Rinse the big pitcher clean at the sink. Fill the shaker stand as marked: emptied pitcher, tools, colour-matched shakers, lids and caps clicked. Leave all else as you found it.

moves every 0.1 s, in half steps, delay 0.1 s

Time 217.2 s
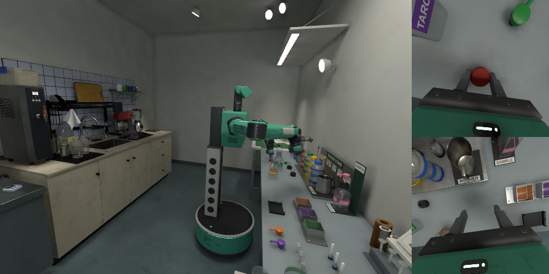C512 R656600539525597493473500404064e566538490 L676648701520598496483500401043e642571790

L498402501
L500394500500502500500
L502390499
L510392492500504500500
L522396484e531478480
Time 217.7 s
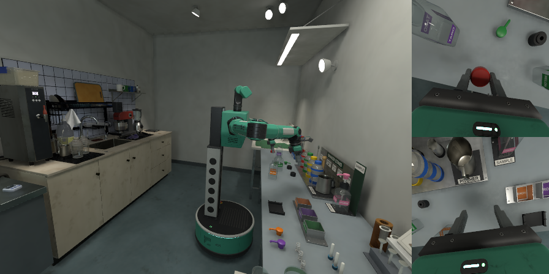C512 R656600539525597493473500404064e566538490 L676623700521598496482500402043e642563793

L542412470500504500500
L561432457500504500500
L570454451500504500500
L573468448502504499500
L571480449502504499500
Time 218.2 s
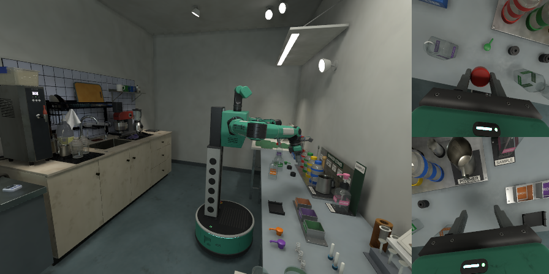C512 R656600539525597493473500404064e566538490 L688602692520598495478500402043e654561784

L571488449499504498500
L573492448499504498500e550504444
L573496450499504498500
L573498448499504498500
L573500448499504498500
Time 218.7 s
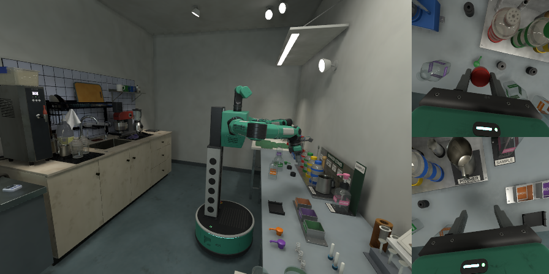C512 R656600539525597493473500404064e566538490 L707599678520598495475500403043e668563768

L573500448499504498500
L573500450499504498500
L570500451499504498500
L565498455
L553498464499502498500e524490449
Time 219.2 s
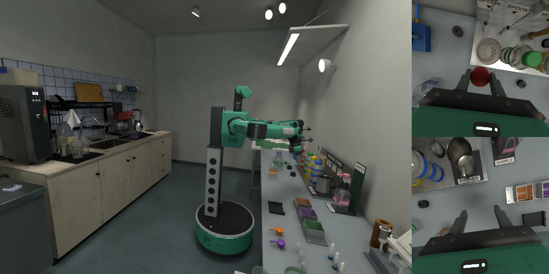C512 R656600539525597493473500404064e566538490 L727599665519598494471500404043e678565751

L540498475e517492460
L524498485499502498500
L514498491
L507498495
hold
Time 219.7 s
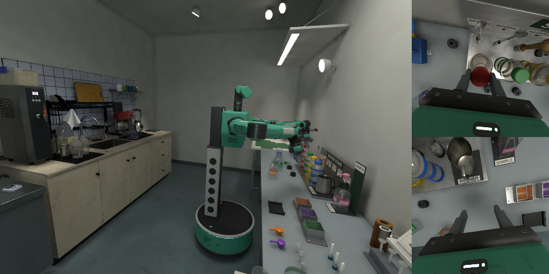C512 R656600539525597493473500404064e566538490 L737599658520598494470500405043e682564742

hold
hold
hold
hold
L497500503
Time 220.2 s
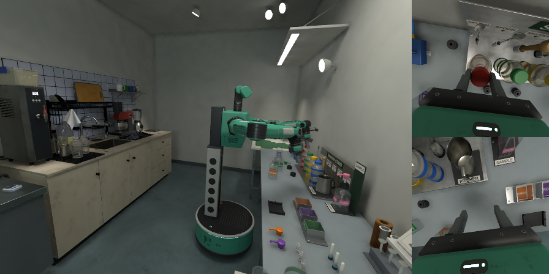C512 R656600539525597493473500404064e566538490 L737599658520598493470500405043e682563742

hold
hold
L499498503
hold
L499500503
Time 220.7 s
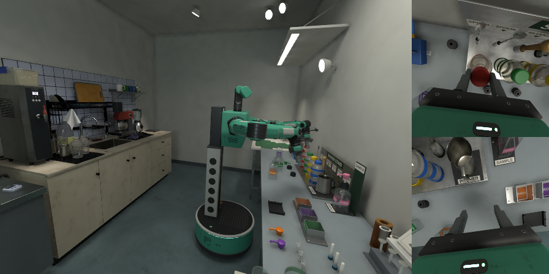C512 R656600539525597493473500404064e566538490 L737599658520598493470500405043e682564742

L500512500
L503526497
L501534497
L500530500
L499526503
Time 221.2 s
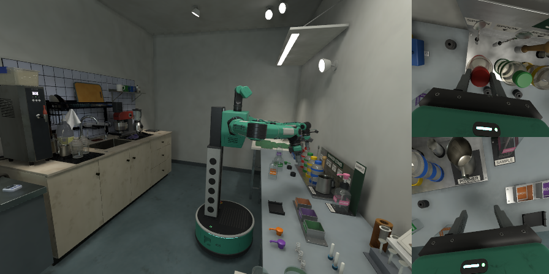C512 R656600539525597493473500404064e566538490 L738604657520598494470500405043e682566741

L497522503
L497522503
L498520501
L498524501
L497526503
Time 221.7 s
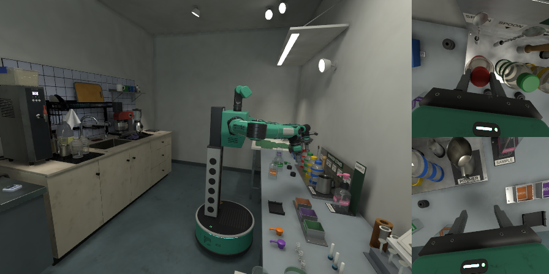C512 R656600539525597493473500404064e566538490 L738608657521598493470500405043e681568742

L497526503
hold
hold
L497512503
L497500503
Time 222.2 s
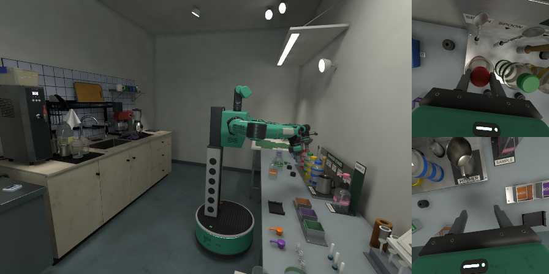C512 R656600539525597493473500404064e566538490 L738609657522597493470500405043e681568742

L497488503
L496478501
L496476501
L496484501
hold
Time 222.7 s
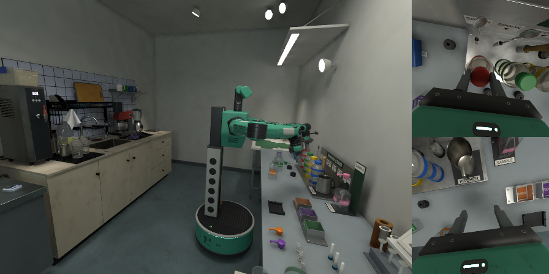C512 R656600539525597493473500404064e566538490 L738606657520598493470500405043e682567741

hold
hold
hold
L496510501e501500497
L496522501e499506498
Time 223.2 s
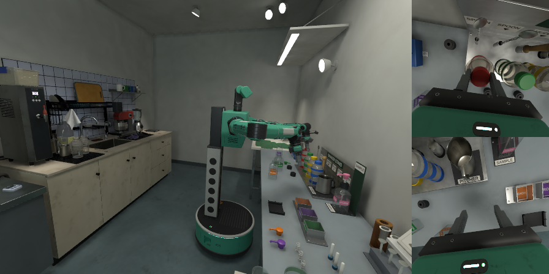C512 R656600539525597493473500404064e566538490 L738605657520598493470500405043e682567741

L497520503e499506498
L499510503500500500521
hold
hold
hold
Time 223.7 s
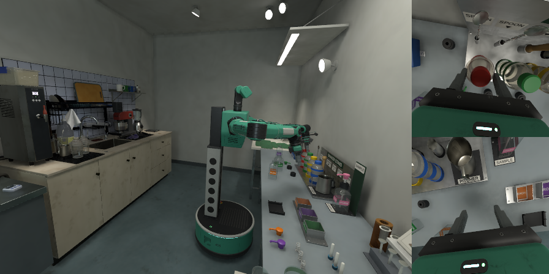C512 R656600539525597493473500404064e566538490 L738609657520598493470500405064e681568742

L496494501
L492466503
L484440508
L455438523
L424454538
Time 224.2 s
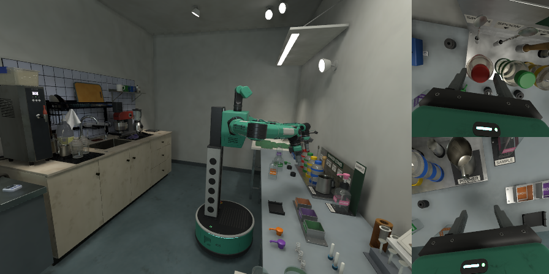C512 R656600539525597493473500404064e566538490 L737603658520598494470500405064e682565742

L403470550
L396476553e469492567
L397482550e468490563
L402484546e467488561
L417486541e470494551
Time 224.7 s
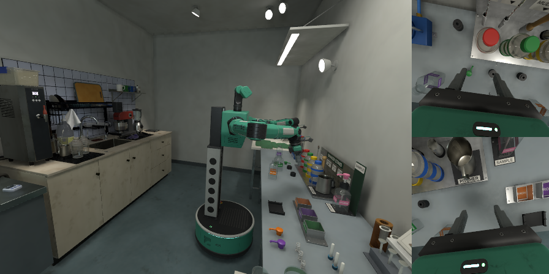C512 R656600539525597493473500404064e566538490 L713595669521598494470500405064e674563759

L435488532
L456492520
L471496515
L484498508
L491498505
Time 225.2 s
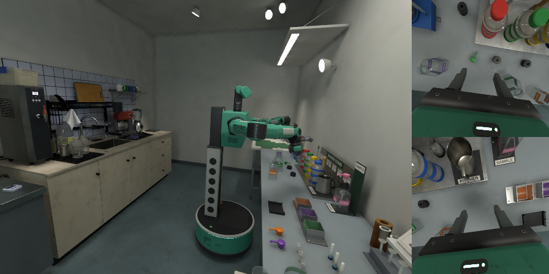C512 R656600539525597493473500404064e566538490 L698593676521598494470500405064e669561768

hold
hold
hold
hold
hold
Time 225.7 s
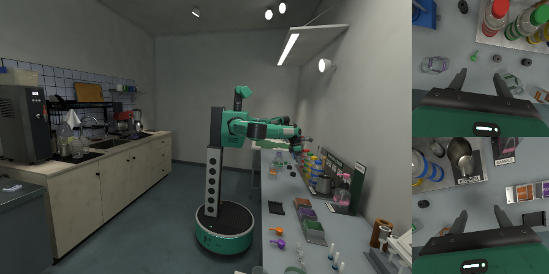C512 R656600539525597493473500404064e566538490 L697593677520598494470500405064e668561769

L498498501
hold
hold
hold
hold
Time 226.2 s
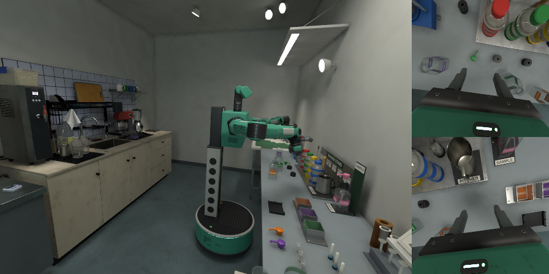C512 R656600539525597493473500404064e566538490 L698592677520598494470500405064e668561769

hold
hold
hold
hold
hold
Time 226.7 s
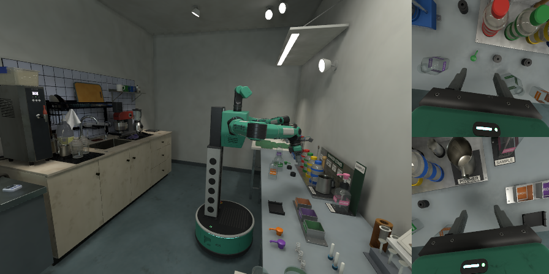C512 R656600539525597493473500404064e566538490 L698592677520598494470500405064e668561769

done
